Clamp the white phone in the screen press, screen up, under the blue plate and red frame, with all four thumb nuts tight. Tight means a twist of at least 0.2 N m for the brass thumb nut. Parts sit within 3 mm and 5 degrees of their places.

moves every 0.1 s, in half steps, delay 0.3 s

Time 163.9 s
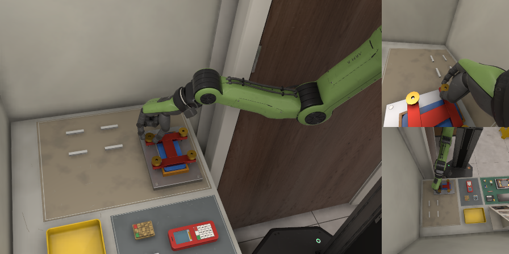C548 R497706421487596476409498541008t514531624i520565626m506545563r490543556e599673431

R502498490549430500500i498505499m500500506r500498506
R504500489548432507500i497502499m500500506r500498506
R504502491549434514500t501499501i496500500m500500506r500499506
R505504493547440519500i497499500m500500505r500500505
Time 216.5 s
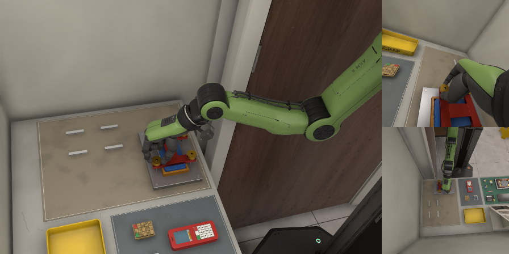C548 R503706403494598482401496511008t512531624i515564625m507545563r490542557e601675419

R501498502503498496500t500499500i500501500r501499501
R499496498519474497500t500498500i499502500r500499501
R499494494538448499500t500497500i499502500
R500496491546434504500t500496500i500503500
R502498490547432510500t501494500i500505499m500499505r500499504
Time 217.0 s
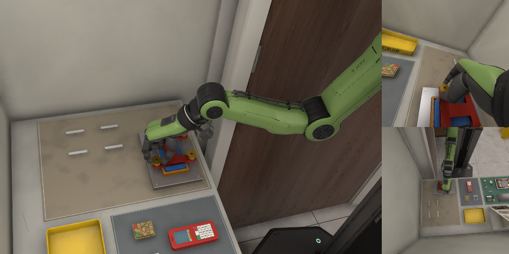C548 R503706403496598482401498511010t512530624i516566626m507545563r491542556e601675419

R504500491546434517500t502495500i500503499m500498507r500499505
R505500493544440521500t502498501i500501500m500499508r500499506
R506504495528462515500m500500506r500499505
R504504498t501504500i500497500m500501505r500500504
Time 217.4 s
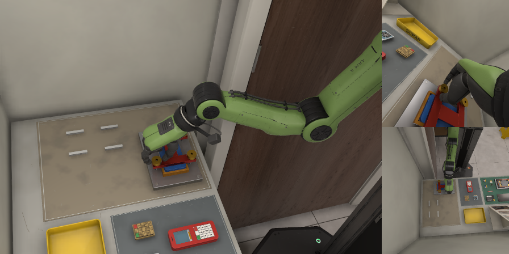C548 R503705403494599511405498468016t512525624i515570626m507544564r490541558e598673416

R500504500t501506500i500495500
R498502501499502498500t501506500i500495500r500500501
R498502501497504499500t501505500i500495500
R499502503496506500500t501500500i500495500
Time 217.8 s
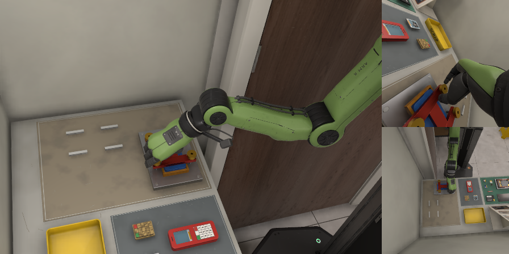C548 R503705402478594527419498442018t514524625i515570625m507543573r490540565e602675414

R499502503496506502500t501510497i501490497m500500499r500500499
R498502501496506500500t502520493i503481493m500500497r500500497
R499502503486518494500t503529489i504473489
R497500504476532487500m500500497r500500497
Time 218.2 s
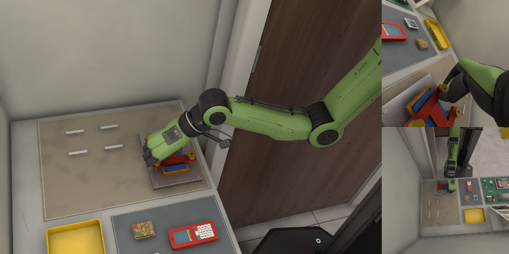C548 R503705402479594526417497444012t515528625i515566626m507544574r490540566e602675415

R496500504471542486500i505473489m500500497r500500497
R497500504469544486500m500500497r500500497
R498500505469544491500t505527490m500500497r500500497
R501500506469544495500
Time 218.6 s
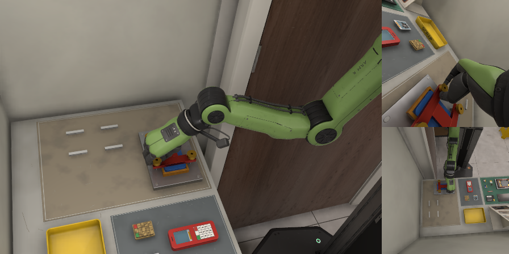C548 R503706403486597519410496456008t514530624i515564625m507544571r490540563e601674416

R501500506468544498500t507527490m500500497r500501497
R503502505468544498500
R504502507467542501500t511526490m500500497
R504502507469540504500m500500497r499501499
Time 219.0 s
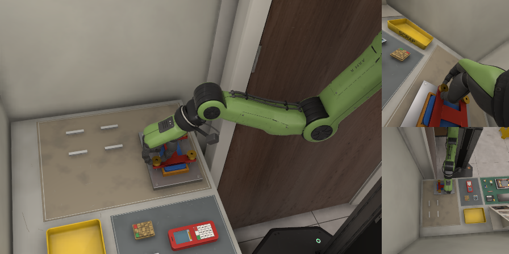C548 R503706403496600499401496487007t511531623i518564625m507544568r490540559e599674418

R503502505479526504500t514525491m500501498
hold
Rt516524491r500501499
hold
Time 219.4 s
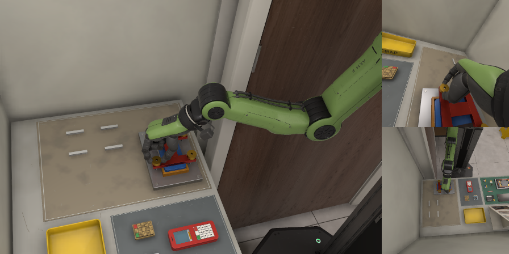C548 R503706403492597477402496518005t508533623i519564625m507544564r490542557e603675420

Rt513518494i501478492
R501500502499502498500t505506499i500493498
R500500500498502496500t500499500i500501500r500499501
Rt499497500i499502500
Rt500496500i499503500
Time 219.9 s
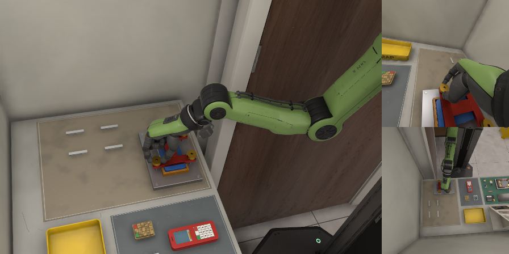C548 R503706403490596474403496523006t508534623i520564625m507545563r490543555e603676420

Rt501496500i500503500
Rt505490501i499507499m500499505r500499504
Rt507488502i497505500m500498507r500499505
Rt508489502i496502500m500499507r500499506
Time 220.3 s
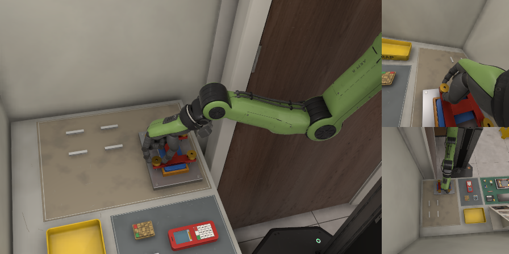C548 R503706403492596474403498523010t507531622i519567626m507545563r490542556e603675420

Rt507492501m499500506r500499505
R500500500502498499500t503498501r500499504
R501486502t499503500
R504462507m500500501
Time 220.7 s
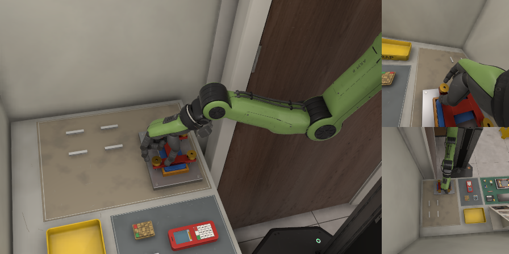C548 R503706403492596474403498524023t514520624i516573626m507543570r490541561e603675420

R508456512507496501500t498503500r500500501
R511474513516484501500t499502500
R512492516523476502500
R518498522526474503500
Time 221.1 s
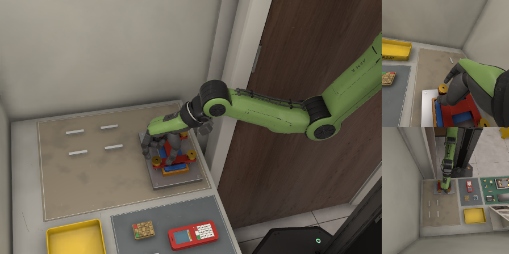C548 R503702404492596474403498523023t516519625i515573626m506543573r490540565e602675420

R522500527529472504500
R523500529529472504500
R523500529529474504500
R523500529529474504500
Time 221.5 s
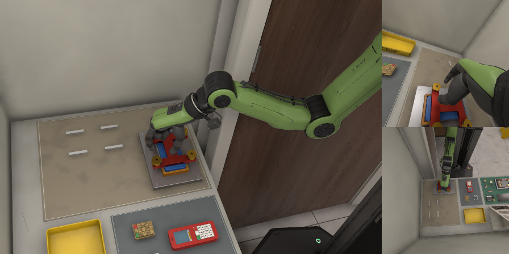C548 R506699408493599488400494508021t515521625i515572626m506543574r490540566e603676422

R523502529529474504500
R523500529528474502500
R523500529528474502500
R524500530529474504500
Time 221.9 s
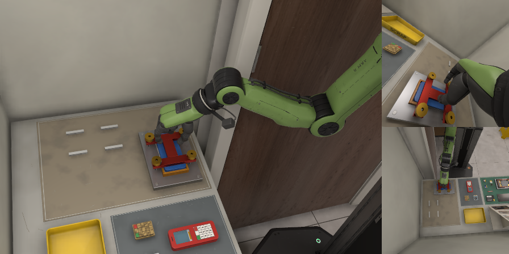C548 R512699416490599510402492484021t515521625i515572626m506543574r490540566e609678426

R523504529529474504500
R521502525529474504500
R517506521523478502500t500502500i500498500
R515514517516486501500
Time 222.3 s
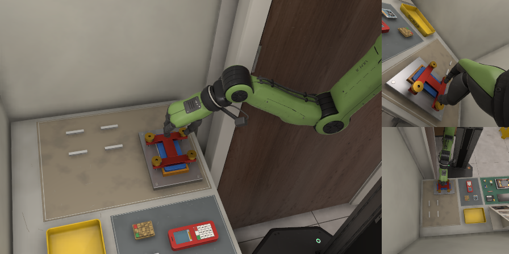C548 R516699423484595528407495465021t515521625i515572626m506543574r490540566e614679430

R511524513508494503500t500501500
R504532509
R502530504
R500516500
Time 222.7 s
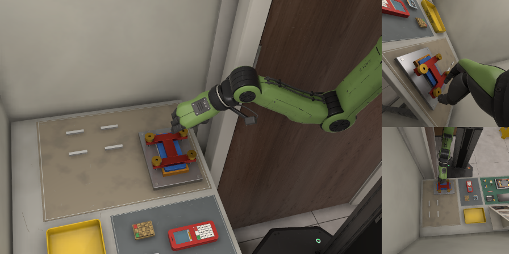C548 R519700427479590539412499452020t515522625i515571626m506543574r490540566e618680432

Rt500506500i500494500
R500500500498502501500
R500500500497504499500t500506500i500494500
R500500500497504499500t500505500i500494500
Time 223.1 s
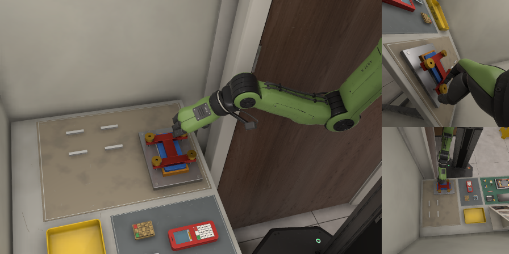C548 R520706428477589539412499452019t515523625i515571626m506543574r490540566e620680433

Rt500505498i500493498
R500500500497502499500t501516495i502483494m500500498r500501498
R499500503491512496500t502526490i504474489m500500497r500500497
R497498504480526492500t503528489i505473488m500500497
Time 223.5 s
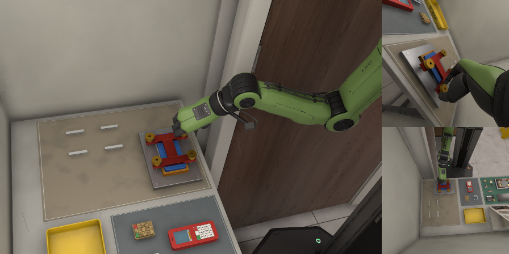C548 R520706428478590538412498453011t515528625i515566626m506543574r490540566e620680433

R496496504472538489500t503528489i505473488m500500497r500500497
R495496507469544491500i505473489m500500497r500500497
R496498509468546494500t502526490m500500497
R498498510469546495500m500500497r500501497
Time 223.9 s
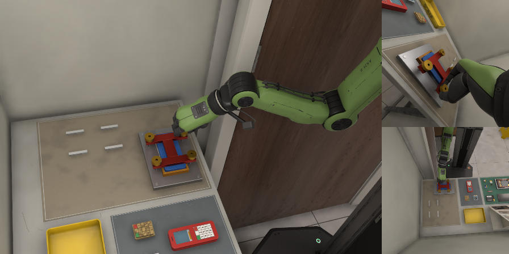C548 R520706428484593533408498462008t515530624i515564625m506543571r490540563e618680433

R498498510468548498500
R501498511470548502500m500500497r500501497
R503500510469546504500
R504500512470546506500
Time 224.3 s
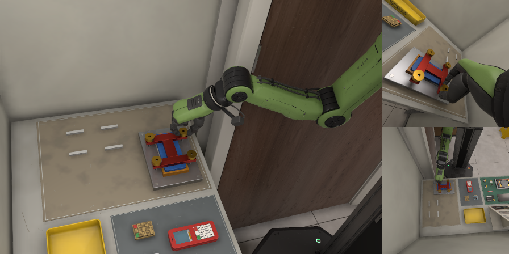C548 R520706428497599514400498493007t516531624i517563625m506544567r490540560e614679435

R505500511469544509500m500501498r500501499
R507500510469544513500
R507500510473534513500t500513496i501486496m500500499
R506500508486518507500t499500500i500499500m500499501r500499501
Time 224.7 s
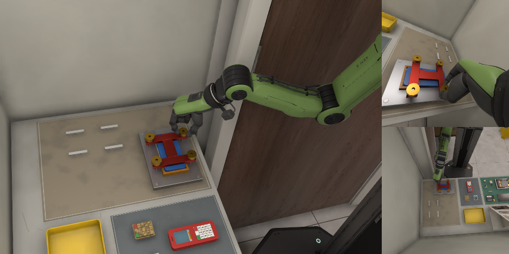C548 R519706428495599489405498531007t516531624i516563625m506544564r490541557e616679438

R504498503507492496500t500498500i500501500
R499496498531462487500t499497500i500502500
R497494495546440484500t499497500i500502500
R498496492549432487500t499494500i500504499m500500503r500500502
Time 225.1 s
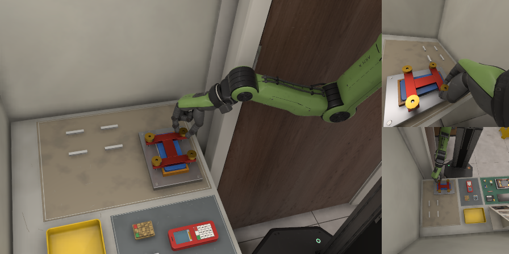C548 R520705428485596477412498548009t516530624i516565626m506544564r490542557e619679440

R500498491550430493500i499505499m500500506r500499505
R502500490549428500500i499503500m500500506r500499506
R504500491548430507500m500500506r500499505
R507504492549432514500m500500504r500500503
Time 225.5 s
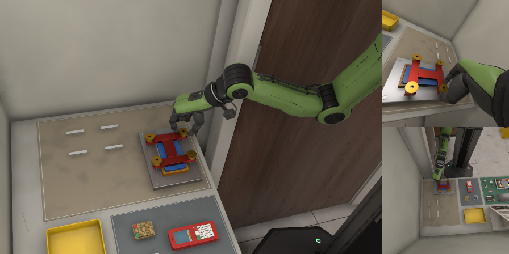C548 R520705429498600506400498507016t516525624i516569625m506543566r490541559e614678436

R505504493540448514500i500499500r500500502
R503506496520474508500m500501502
Rt500504501i500495500
Ri500495500m500500501
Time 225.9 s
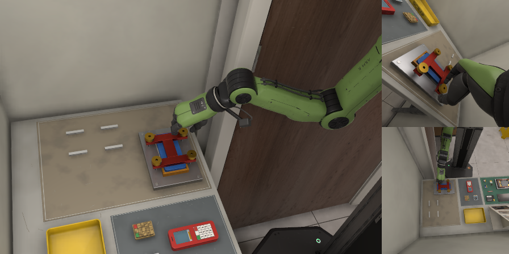C548 R520705428485593533407498463019t515523624i515571626m506543572r490540565e618680434

R500500500497502499500t500505500i500494500
Rt500506500i500494500
R500500500497502499500t500506500i500499500
R500500500497502499500t500501499i500497499
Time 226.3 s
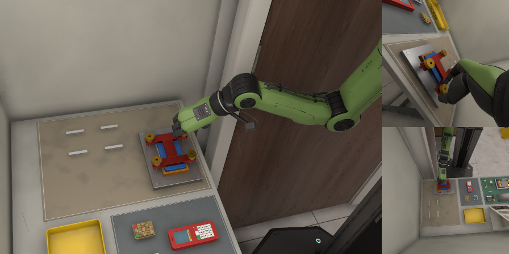C548 R520706428477589539412498453014t515526625i516567626m506544574r490540566e620680433

R498500501491512496500t501511496i502486496m500500498r500500499
R496498502479526490500t502521492i504476491m500500497r500500497
R496498504472538489500t503528490i505471488m500500497
R496498506469544491500m500500497r500500497
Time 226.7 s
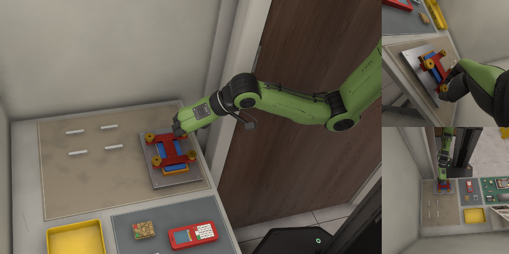C548 R520706428479590538411498455011t515528625i515566626m506543574r490540566e620680433

R497498508468546494500t503524492i503476491m500500497r500500497
R498498510469546495500t504526490i505474489m500500497
R501498511470546497500t502526490i505473489m500500497r500501497
R501498511470546502500m500500497
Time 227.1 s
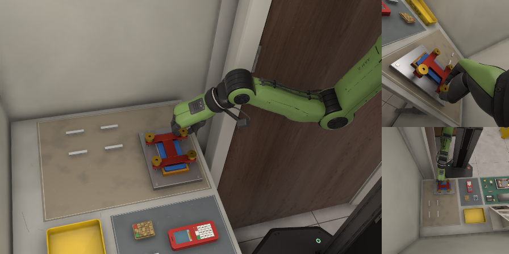C548 R520706428492597524403498477008t515530624i515563625m506543571r490540562e616679434

R503500510469546504500m500500497r500501497
R505500511468546507500
R505500511469546509500t504525490m500500497r500501498
R506502513469544513500
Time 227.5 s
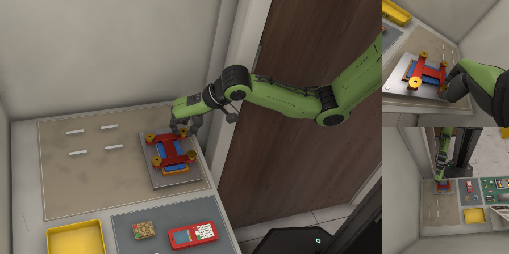C548 R519706428498600500401498514007t515531624i516563625m507544566r490541559e615678437

R508500512475534512500
R507500510487518506500m500501499r500501499
hold
hold
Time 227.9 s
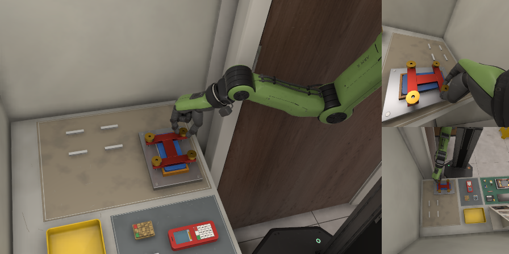C548 R519706428489598481409498542007t514531624i517562625m507544563r490542556e618679439

Rt504519493i502480492
R505500506504498498500t501507498i500493498
R504498503519478493500t500499500i500501500
R500494500535458485500t500498500i500502500
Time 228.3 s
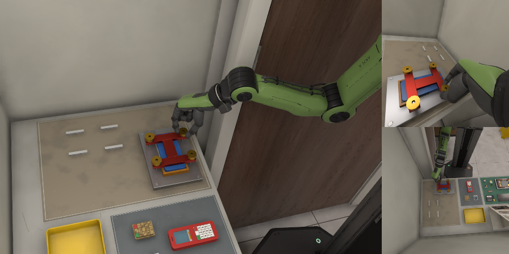C548 R519706428485596476413498549007t514531624i517563625m507545562r490543555e619679440

R499494498542446486500t499497500i500502500
R500496496544440489500t499496500i500502500
R501500493542440495500t500494500i499505499m500499505r500498505
R501500493541440497500t501495500m500499506r500497506
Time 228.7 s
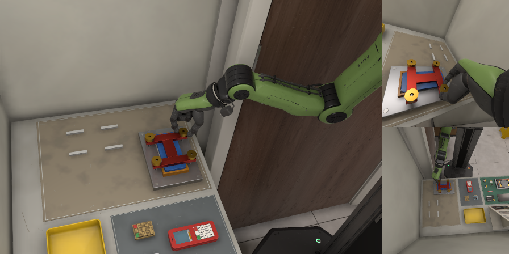C548 R520705429496600493403498525013t514528624i517567626m507545562r490543555e615678438

R502500490540440505500t501498500m500501507r501497507
R502502490538444508500i499500500m500500506r500499506
R504504494525466505500m500500505
R502504499t500504500i499498500m500499504r500501503
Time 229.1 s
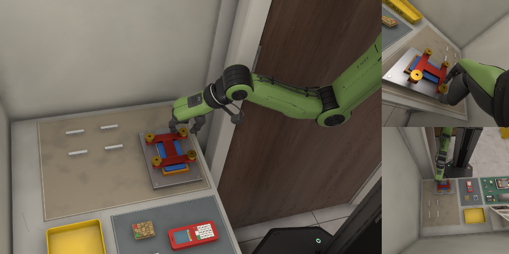C548 R520705429496598519401498487019t514523624i516571625m507544568r490540561e614678435

R500504500500500500500i500496500
R500502500497504499500i500496500
R501500502496504502500t500503500i500496500
R501500502497504504500i500496500
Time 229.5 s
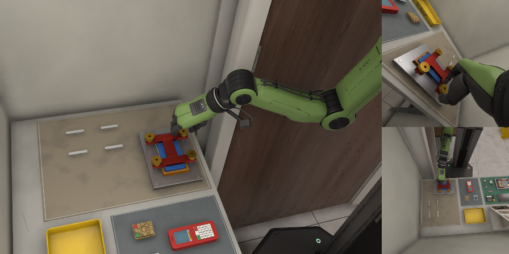C548 R520706428487594531406498466015t515526624i515569625m507543574r490540566e617679434

R501502502496504502500t500503500i500496500
R498500501496506500500t500503500i500501500
R497500504486518498500i500501500
R498500505475534495500t501508498i501489497m500500499r500500499
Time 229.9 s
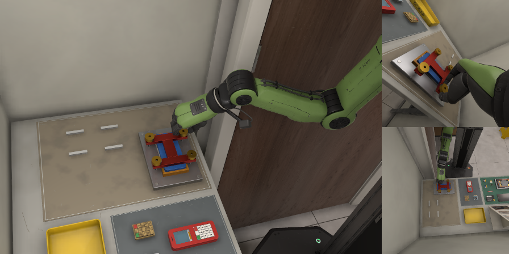C548 R520706428487595529405496469011t515528624i515566625m507543574r490540566e618679434

R498498505471542495500t502518494i503479493m500500497r500500497
R498498505470544497500t504526490i505472489
R501498506469544500500m500500497r500500497
R503498505468544503500t506526490m500500497r500500497
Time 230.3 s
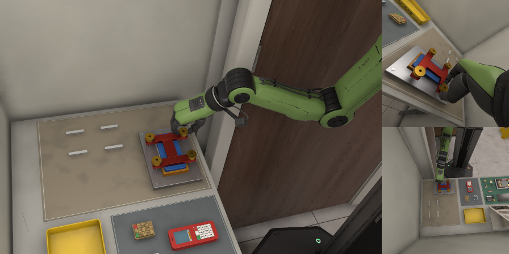C548 R520706429494598516401496490008t514531624i515564625m507543573r490541565e616679435

R504500507470544506500m500500497r500500497
R504500509469542509500m500500497r500500497
R506500508468542512500
R506502508470538511500t512525490m500500497r500501497
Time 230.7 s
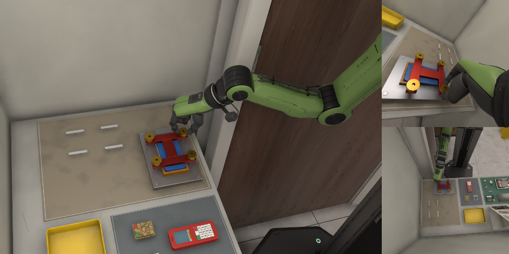C548 R519706428495600495403496522007t509531623i516563625m507543569r490541561e616679438

R506500508479524508500
R504500504493510504500t514525491m500500497r500501498
hold
Rt514524491m500501498r500501499
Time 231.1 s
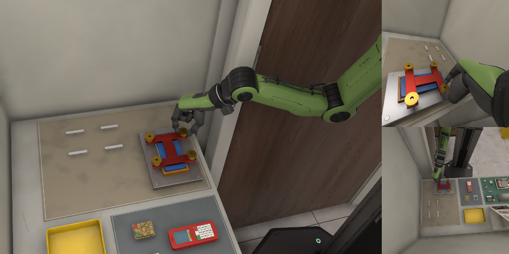C548 R520706429484596478411496546006t508532623i517564625m507544566r490541558e620679440

Rt511519494i502479493
R502500504499504498500t503507498i500493498m500500501
R501498502500502496500t500499500i500501500r500499501
R499496498519478488500t500498500i500502500
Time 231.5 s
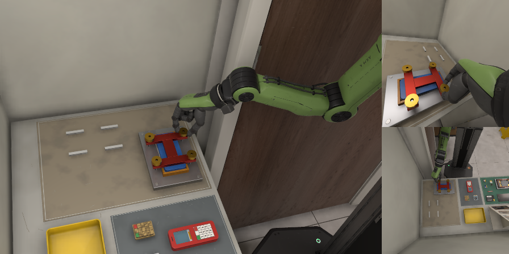C548 R520706429484596477412496547007t509532623i517564625m507544563r490542556e621679440

R496494496540450482500t500497500i500503500
R496494493550434484500t500496500i500503500
R497496490549430491500t503493501i499504500m500499504r500499504
R502500490548430498500t505495501i499502500m500500506r500499506
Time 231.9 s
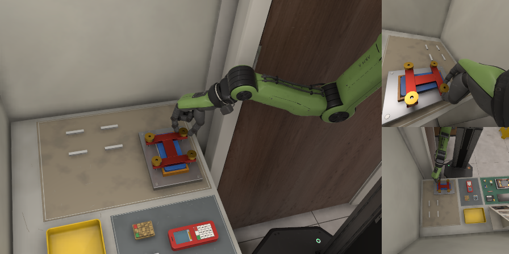C548 R520705429491598485407498538010t508530623i517568626m507544565r490542557e619679439

R503500492549430505500t505496501m499500506r500499506
R504502491550430511500i499500500m499500505r500500504
R507504492547436514500t502500501i499499500r500500503
R506506495530460512500t501500500m500500502
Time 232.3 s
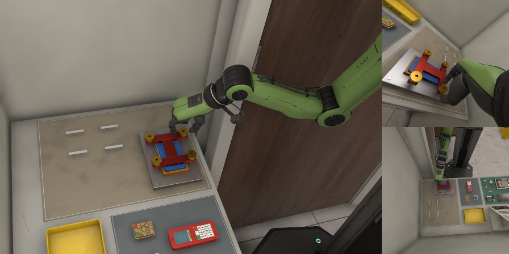C548 R520705428493597522402497481018t513524624i516571626m507543570r490540563e615679435

R503506496511486504500t501504500i500495500
Rt501506500i500493500
R497502499497502499500i500493500
R498502501496504502500t500504500i500493499
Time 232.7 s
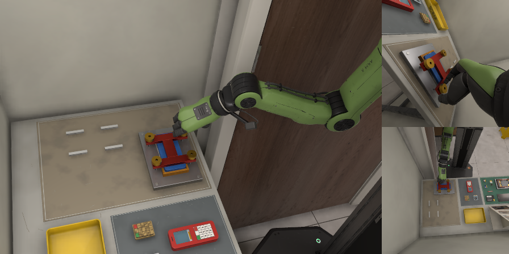C548 R520705428477589539412498452018t514523624i515570626m506543573r490540566e621680433

R501500502496504502500t500504499i500493498
R501502502496504502500t501516496i502484495m500500498r500500498
R499502503495506498500t503525491i505475490m500500497r500500497
R498500505486518494500t503525491m500500497r500500497
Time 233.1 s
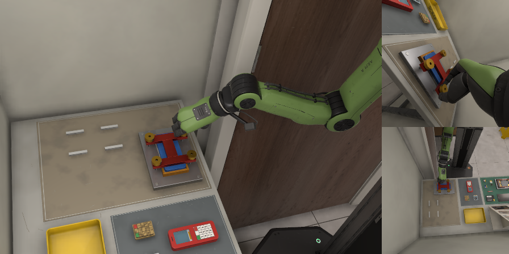C548 R520706428477590538411497454011t515528625i515565626m506543574r490540566e621680433

R498500505475532490500t504525491i503475490m500500497r500500497
R497502504470540488500t504527489i500473488m500500497r500500497
R499502503468544489500m500500497r500500497
R499502507468544494500t506528489m500500497r500500497
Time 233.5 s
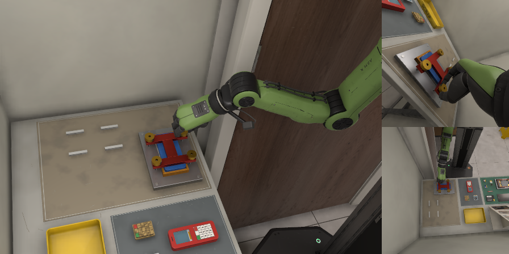C548 R519705429482593533407495462008t515529624i521562626m506543571r490540563e620680434

R498500514470544497500t505525490i503475489m500500497r500501497
R499500516469546500500
R503500519470546502500m500501497r500501498
R505500520469546504500
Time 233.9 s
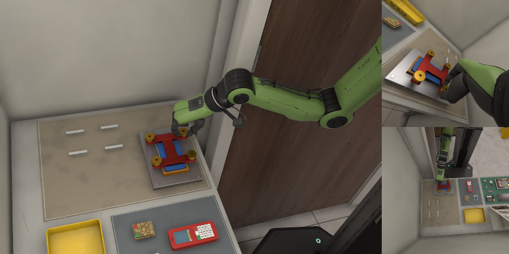C548 R520706427494599514400495493006t515531624i516561625m506543567r490540559e616679435

R507500519471542505500
R507500519482528504500m500501499r500502499
R507500519494512501500t502523491i505475489
hold
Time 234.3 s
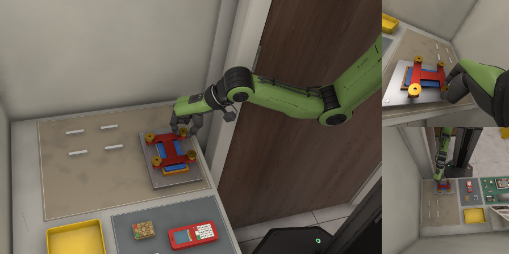C548 R519706427493599490404496528005t516532623i515561625m506544563r490542556e617679437

hold
Rt498510497i502488496
Rt500501500i500501500
Rt500499500i500501500
R509502513t499498499i499502499
